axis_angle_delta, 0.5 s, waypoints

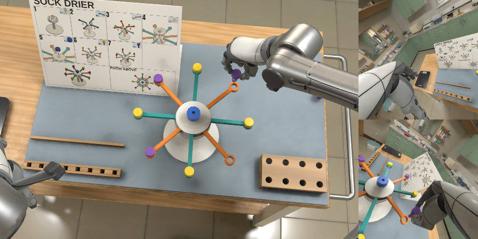R 524 -586 243, 0 0 -100, 95 31 0, 9, tips 15 32 134, 17 66 135, 7 48 68, -11 47 60. L 558 -49 483, 0 0 -100, -100 0 0, 104, tips 9 10 133, 25 -112 135, 6 -113 135, -11 -113 131. Base. Camera 258 -165 1165, 27 -23 -94, -64 -77 1

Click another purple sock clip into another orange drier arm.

right position: 0.0 -0.1 -1.0; rotation: 0.79 0.59 0.13 0.4; gripper: 0.0; thumb: 0.2 1.8 -0.6; index: 0.3 -1.7 -0.6; middle: 0.0 0.0 0.0; ring: 0.0 0.0 0.0
left position: 0.0 -0.1 0.0; rotation: -0.19 -0.98 -0.02 0.1
base: 0.0 0.0 0.0
